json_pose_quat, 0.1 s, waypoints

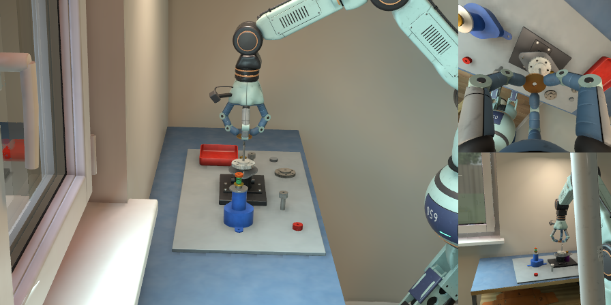R 504 -215 168, 0 0 -100, -35 -94 0, 32, tips 0 -25 133, 21 12 133, -20 11 132. Base. Camera 1174 1484 781, -33 -88 -34, -94 34 3
{"arm": {"position": [0.504, -0.215, 0.168], "rotation": [0.001, -0.984, 0.175, -0.001], "gripper": 0.032, "thumb": [0.000, -0.025, 0.133], "index": [0.021, 0.012, 0.133], "middle": [-0.020, 0.011, 0.132]}, "base": [0.000, 0.000, 0.000]}

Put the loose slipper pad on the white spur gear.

{"arm": {"position": [0.500, -0.227, 0.162], "rotation": [-0.003, -0.984, 0.176, -0.002], "gripper": 0.019, "thumb": [0.000, -0.021, 0.131], "index": [0.015, 0.008, 0.129], "middle": [-0.014, 0.009, 0.129]}}
